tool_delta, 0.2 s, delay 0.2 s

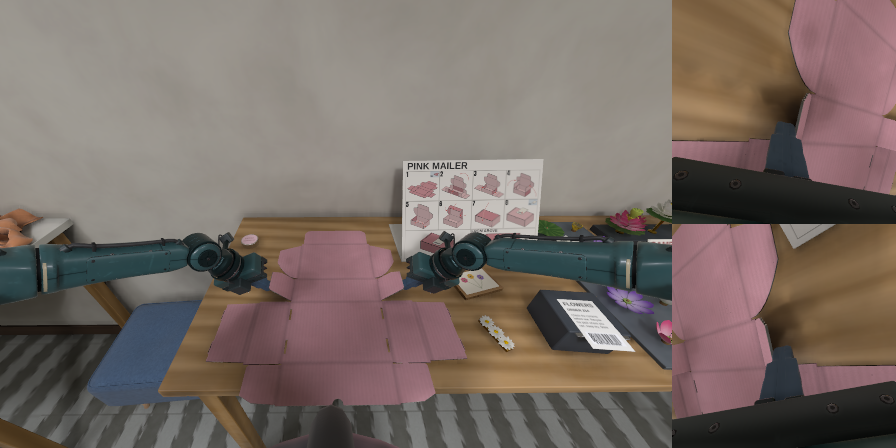R 181 514 429, -42 85 32, 90 43 1, 0. L -176 514 425, 41 86 31, 90 -44 1, 0. Base. Camera 558, 0 60 80, 100 0 0

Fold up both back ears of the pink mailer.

R506470508502484500501 L505531507498484500501 B500500500
